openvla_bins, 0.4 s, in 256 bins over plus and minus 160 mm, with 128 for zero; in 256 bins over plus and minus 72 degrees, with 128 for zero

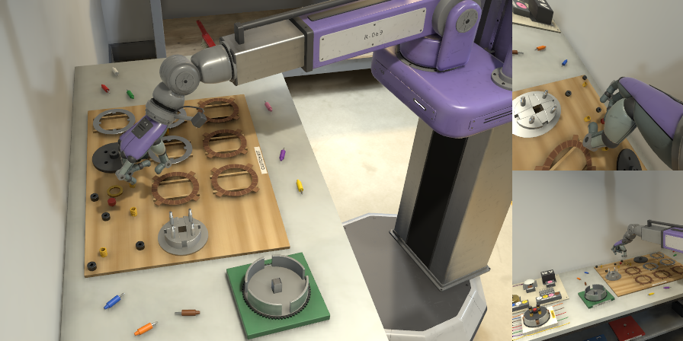R -228 17 1284, 0 76 65, -79 40 -46, 23, tips 16 18 106, 16 77 105, 6 36 87, -9 31 78, -18 32 71. Base. Camera 1847, 0 -74 -67

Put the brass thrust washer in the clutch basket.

67 110 175 129 106 108 67 128 128 128 128 128 128 128 128 128 128 128 128 128 128 128 128 128 128
